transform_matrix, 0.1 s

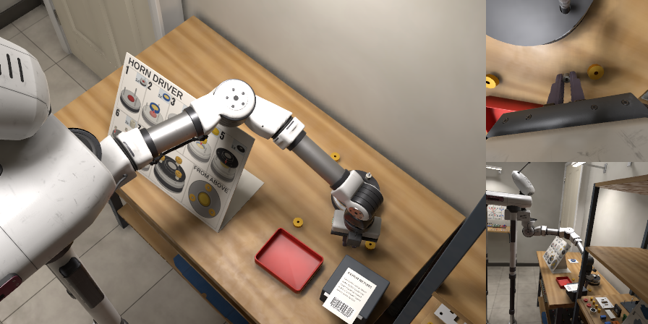R 670 -412 813, 1 1 -100, 53 -85 0, 13. Base. Camera 62 -655 2195, 36 37 -85, 70 -72 -1
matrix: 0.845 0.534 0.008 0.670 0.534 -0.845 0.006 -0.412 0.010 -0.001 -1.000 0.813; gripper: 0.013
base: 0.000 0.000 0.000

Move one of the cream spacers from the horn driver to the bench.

matrix: 0.845 0.534 0.008 0.670 0.534 -0.845 0.006 -0.412 0.010 -0.001 -1.000 0.812; gripper: 0.025
